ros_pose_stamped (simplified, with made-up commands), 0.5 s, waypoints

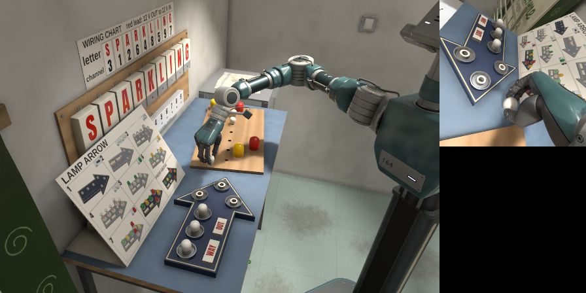R 455 -434 89, 1 0 -100, 88 47 1, 19, tips 15 29 124, 24 63 125, 6 63 125, -10 42 56, -22 42 51. Base. Camera 840 417 758, -37 -75 -55, -90 43 3
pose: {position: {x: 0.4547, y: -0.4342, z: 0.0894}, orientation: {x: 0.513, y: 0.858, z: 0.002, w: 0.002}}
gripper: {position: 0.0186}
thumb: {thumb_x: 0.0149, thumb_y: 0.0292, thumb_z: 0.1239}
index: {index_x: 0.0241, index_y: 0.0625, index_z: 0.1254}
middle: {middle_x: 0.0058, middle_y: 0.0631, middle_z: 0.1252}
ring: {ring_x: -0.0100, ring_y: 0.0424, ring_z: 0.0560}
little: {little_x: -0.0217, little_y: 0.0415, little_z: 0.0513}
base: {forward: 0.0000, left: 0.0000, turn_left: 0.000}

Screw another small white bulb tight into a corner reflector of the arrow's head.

pose: {position: {x: 0.5266, y: -0.3511, z: 0.0867}, orientation: {x: 0.208, y: 0.978, z: 0.003, w: 0.005}}
gripper: {position: 0.0036}
thumb: {thumb_x: 0.0169, thumb_y: 0.0502, thumb_z: 0.1169}
index: {index_x: 0.0221, index_y: 0.0510, index_z: 0.1216}
middle: {middle_x: 0.0053, middle_y: 0.0527, middle_z: 0.1211}
ring: {ring_x: -0.0105, ring_y: 0.0419, ring_z: 0.0564}
little: {little_x: -0.0210, little_y: 0.0406, little_z: 0.0521}
base: {forward: -0.0002, left: 0.0000, turn_left: 0.000}
